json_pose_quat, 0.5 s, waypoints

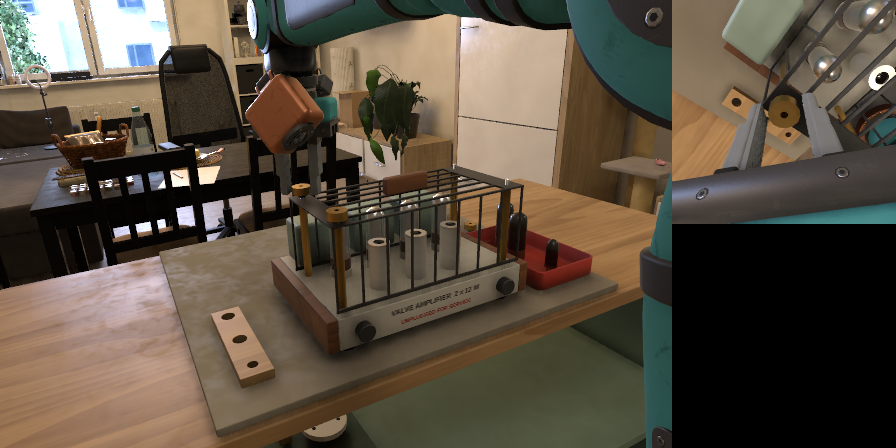R 643 -267 216, 0 0 -100, -87 -49 0, 34. Camera 146 177 399, 65 -67 -35, -73 -68 -6
{"arm": {"position": [0.643, -0.267, 0.216], "rotation": [0.000, -0.863, 0.505, 0.000], "gripper": 0.034}}

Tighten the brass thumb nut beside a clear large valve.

{"arm": {"position": [0.642, -0.267, 0.215], "rotation": [-0.001, -0.501, 0.865, 0.001], "gripper": 0.012}}
